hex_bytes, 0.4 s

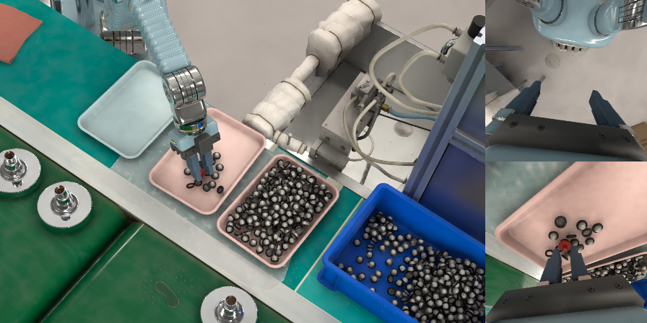R 27 1476 941, 20 94 -28, 81 0 59, 20. L 29 1323 1644, 0 100 0, -18 0 98, 94. Camera 1511, 7 83 55, 100 -8 0

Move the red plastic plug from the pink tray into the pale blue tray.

7FE7FB8008038077FFEFE800800800800800800000
